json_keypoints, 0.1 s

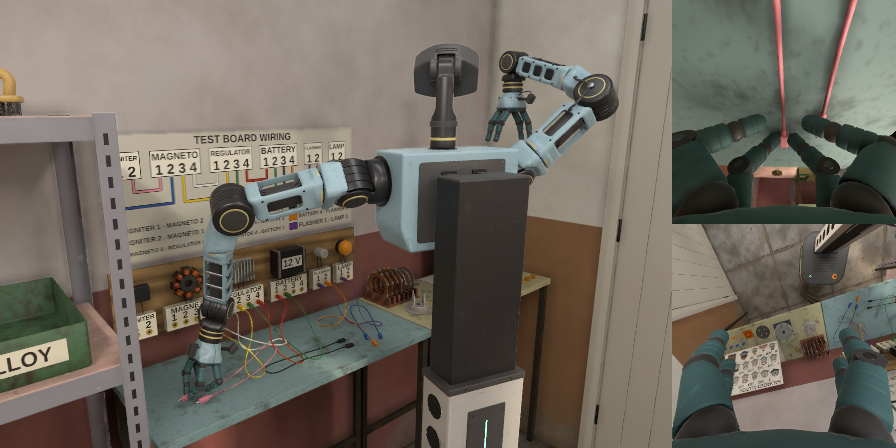R 266 -393 624, 0 0 -100, 0 100 0, 112, tips 19 -66 131, 19 66 131, -19 66 131, -19 -66 131. L 216 602 11, -12 33 -94, -94 -35 0, 29, tips 19 23 109, 19 -23 109, -19 -11 133, -19 11 133. Base. Camera -946 686 692, 90 -37 -22, -38 -93 -1
{"right": {"points": [265.8, -393.1, 744.4, 265.6, -458.7, 624.3, 265.6, -327.0, 624.5], "thumb": [18.6, -65.8, 131.2], "index": [18.6, 65.7, 131.2], "middle": [-18.6, 65.7, 131.2], "ring": [-18.6, -65.7, 131.2]}, "left": {"points": [230.3, 563.1, 123.6, 192.7, 593.5, 11.1, 238.9, 610.8, 11.1], "thumb": [18.6, 22.7, 109.1], "index": [18.6, -22.8, 109.1], "middle": [-18.6, -11.1, 132.9], "ring": [-18.6, 11.2, 133.1]}, "base": [0.0, 0.0, 0.000]}

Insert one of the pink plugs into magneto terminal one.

{"right": {"points": [266.2, -392.2, 744.6, 266.0, -457.9, 624.6, 266.0, -326.2, 624.7]}, "left": {"points": [229.4, 563.4, 141.8, 193.0, 594.8, 29.1, 240.3, 610.6, 29.3], "thumb": [18.6, 23.2, 109.1], "index": [18.6, -23.7, 108.9], "middle": [-18.6, 6.3, 124.9], "ring": [-18.6, -6.8, 124.9]}, "base": [-0.1, 0.0, 0.000]}
